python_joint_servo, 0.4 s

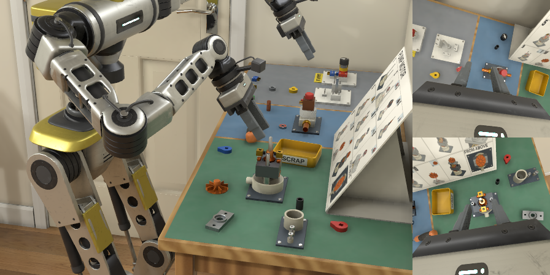R joints 64 26 -66 117 -139 96 63, 471 -43 150, 56 12 -82, 21 -98 0, 45. L joints 91 94 -87 119 -110 69 43, 428 443 187, 53 13 -84, 24 -97 0, 44. Torso joints 427. Base. Camera 944 -1324 753, -39 82 -42, 90 43 1
right.servo_j([1.120, 0.454, -1.158, 2.034, -2.435, 1.673, 1.101])
right.gripper.move(0.045)
left.servo_j([1.597, 1.637, -1.521, 2.078, -1.913, 1.198, 0.743])
left.gripper.move(0.044)
torso.move(0.427)
base.move(0.000, 0.000, 0.000)

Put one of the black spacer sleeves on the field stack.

right.servo_j([1.170, 0.542, -1.085, 1.860, -2.254, 1.460, 0.720])
right.gripper.move(0.057)
